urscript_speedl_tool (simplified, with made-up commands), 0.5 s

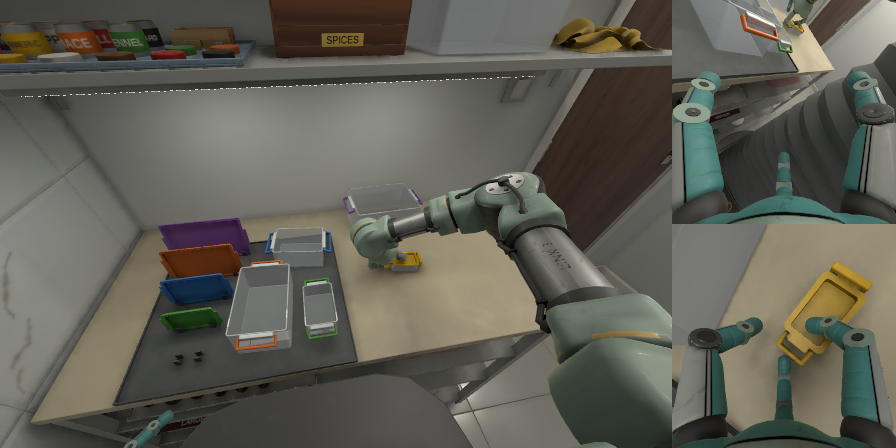R 166 599 521, 37 80 48, 20 43 -88, 56, tips 0 -36 146, 31 18 146, -31 18 146. L -241 527 36, 69 32 64, 44 -90 -2, 142, tips 0 82 147, 71 -41 147, -71 -41 147. Base. Camera 639, 0 67 74, 100 0 0

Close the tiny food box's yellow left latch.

right: speedl(in_tool([0.001, 0.004, 0.000, 0.00, -0.02, 0.01]), a=5)
right: rq_move(184)
right: set_thumb([0.000, 0.018, 0.000])
right: set_index([-0.017, -0.009, -0.001])
right: set_middle([0.018, -0.011, 0.000])
left: speedl(in_tool([0.000, 0.000, 0.000, 0.00, 0.00, 0.00]), a=5)
left: rq_move(0)
left: set_thumb([0.000, 0.000, 0.000])
left: set_index([0.000, 0.000, 0.000])
left: set_middle([0.000, 0.000, 0.000])
set_base([0.000, 0.000, 0.000])
